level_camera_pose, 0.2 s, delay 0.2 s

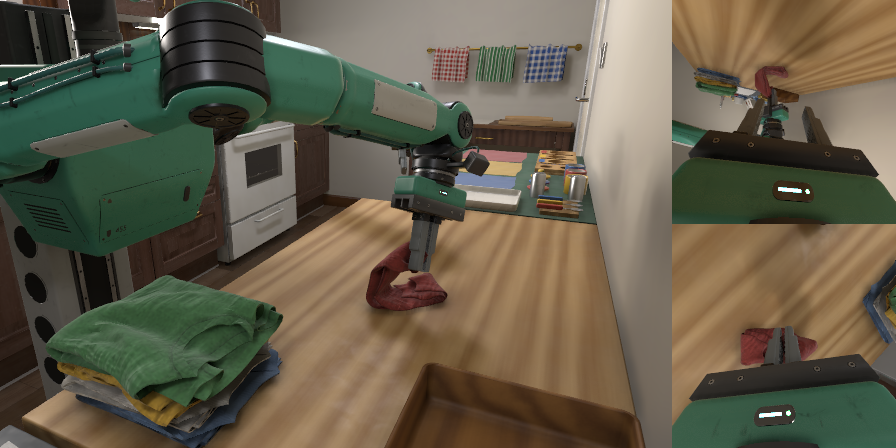R 123 274 635, -18 91 -36, -80 -35 -49, 5. L 171 189 926, -5 56 -83, 100 1 -6, 57. Base. Camera 352, 0 32 95, 100 1 0
R531568409482591464420465451005 L543547482495556417600501494057 B500500500

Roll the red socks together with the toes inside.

R524566411477585452411462476000 L544546483494556418600501493057
